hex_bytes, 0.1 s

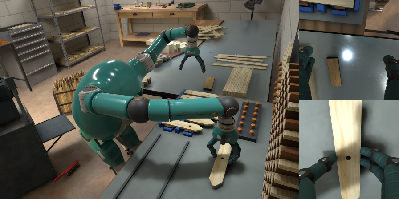R 231 651 626, 1 100 0, 89 -1 -46, 42, tips 0 -31 145, 12 28 146, -12 28 146. L 220 547 1287, 0 100 0, -90 0 43, 126, tips 0 75 145, 12 -74 147, -12 -74 147. Base. Camera 691, -5 50 86, 100 9 0

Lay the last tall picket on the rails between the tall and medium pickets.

8A17AD7607E2807761C9F800800800800800800800800800800800800800800800000800800800800800800800800800800800800
